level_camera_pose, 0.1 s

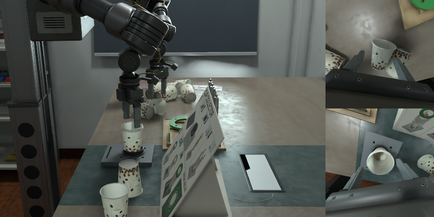R -111 485 1284, 0 100 0, 45 0 -89, 85. L -29 533 1739, 0 100 0, -60 0 -80, 80. Base. Camera 625, 0 33 94, 100 1 0
R472621571500600500545500411085 L493633685500600500440500420080 B500500500

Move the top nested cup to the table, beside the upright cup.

R472623571500600501545500411085
